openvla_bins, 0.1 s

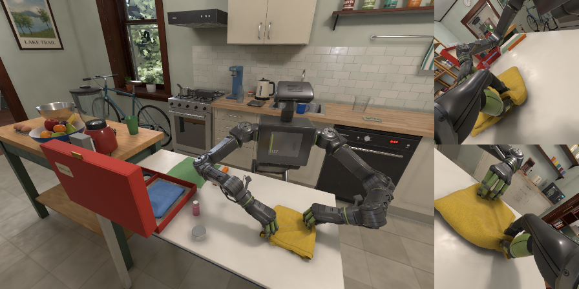R 199 332 757, 22 92 32, 85 -2 -53, 1, tips 19 43 123, 21 60 126, 5 56 126, -13 49 122, -28 52 110. L 379 319 801, -34 74 58, 81 54 -22, 3, tips 15 -35 124, 21 -52 126, 6 -52 126, -13 -45 120, -28 -49 109. Base. Camera 1469, 1 -89 -45

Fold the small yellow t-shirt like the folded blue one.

128 128 128 128 128 128 0 126 107 137 129 142 133 128 139 130 128 135 128 127 135 128 128 128 128 128 128 128 0 128 128 128 128 128 128 128 128 128 128 128 128 128 128 128 128 128 128
